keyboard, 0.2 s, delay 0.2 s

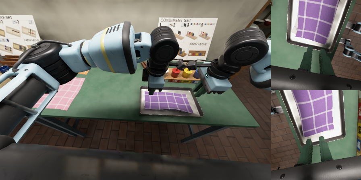R 273 322 239, 1 100 7, 5 -7 100, 17. L 71 322 250, 0 100 7, -5 7 -100, 17. Base. Head 4 52. Camera 458, 0 79 61, 100 0 0

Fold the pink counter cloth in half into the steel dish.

B 0 18 0.1
